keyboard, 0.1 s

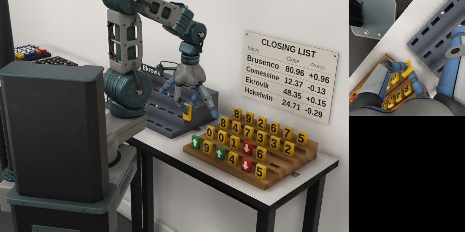R 48 681 1576, -3 100 4, 71 0 70, 8, tips 0 -14 157, 124 0 138, 0 13 158, -124 0 138. Base. Camera 764, 0 41 91, 100 -1 0

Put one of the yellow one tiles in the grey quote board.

> a18 f3 w15 x8
